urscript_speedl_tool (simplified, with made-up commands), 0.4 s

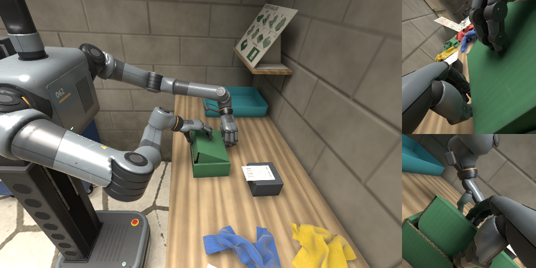R 22 550 717, 35 93 11, 88 -37 28, 67, tips 17 6 123, 27 89 125, 6 89 125, -16 88 121. L 151 602 750, 3 98 -18, -26 19 95, 10, tips 18 -34 123, 25 -60 125, 6 -60 125, -14 -61 121. Base. Camera 662, 3 59 80, 100 -5 0

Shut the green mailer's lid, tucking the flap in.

right: speedl(in_tool([0.000, -0.003, 0.009, 0.30, 0.00, -0.01]), a=5)
right: rq_move(29)
right: set_thumb([0.000, -0.026, 0.002])
right: set_index([0.001, 0.027, 0.000])
right: set_middle([0.000, 0.021, -0.001])
right: set_ring([-0.003, 0.019, 0.000])
left: speedl(in_tool([0.000, 0.000, 0.000, 0.00, 0.00, 0.00]), a=5)
left: rq_move(229)
left: set_thumb([-0.002, 0.000, 0.002])
left: set_index([0.000, 0.000, 0.000])
left: set_middle([0.000, 0.000, 0.000])
left: set_ring([0.000, 0.000, 0.000])
set_base([0.000, 0.000, 0.000])
